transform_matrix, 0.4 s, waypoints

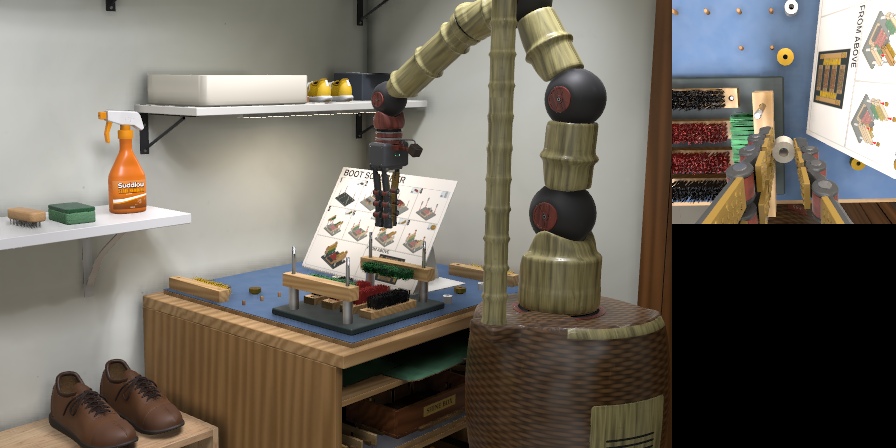R 479 159 201, 0 -1 -100, 42 -91 1, 19. Base. Camera -1406 1107 541, 91 -39 -17, -40 -92 1
matrix: 0.909 0.416 0.003 0.479 0.416 -0.909 -0.009 0.159 -0.001 0.010 -1.000 0.201; gripper: 0.019
base: 0.000 0.000 0.000

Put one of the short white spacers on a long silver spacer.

matrix: 0.909 0.416 0.004 0.507 0.416 -0.909 -0.004 0.199 0.002 0.005 -1.000 0.205; gripper: 0.011
